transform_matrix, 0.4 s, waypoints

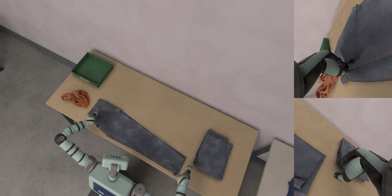R 473 -485 932, 16 5 -99, 95 -26 14, 32, tips 13 17 104, 18 62 105, 3 62 105. L 510 488 852, -4 34 -94, -99 -13 0, 0, tips 12 -33 105, 19 -43 106, 4 -34 103. Base. Camera 102 -274 2741, 39 20 -90, 48 -88 2
right matrix: 0.250 0.955 0.160 0.473 0.964 -0.261 0.052 -0.485 0.091 0.141 -0.986 0.932; gripper: 0.032; thumb: 0.013 0.017 0.104; index: 0.018 0.062 0.105; middle: 0.003 0.062 0.105
left matrix: 0.125 -0.991 -0.043 0.510 -0.931 -0.132 0.341 0.488 -0.343 -0.003 -0.939 0.852; gripper: 0.000; thumb: 0.012 -0.033 0.105; index: 0.019 -0.043 0.106; middle: 0.004 -0.034 0.103
base: 0.000 0.000 0.000

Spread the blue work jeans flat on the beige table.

right matrix: 0.256 0.952 0.168 0.473 0.961 -0.269 0.060 -0.485 0.103 0.146 -0.984 0.932; gripper: 0.033; thumb: 0.013 0.016 0.105; index: 0.017 0.063 0.105
left matrix: 0.125 -0.991 -0.045 0.504 -0.947 -0.132 0.293 0.484 -0.297 0.006 -0.955 0.845; gripper: 0.009; thumb: 0.013 -0.023 0.104; index: 0.019 -0.057 0.106; middle: 0.003 -0.058 0.106
base: -0.001 0.000 0.000
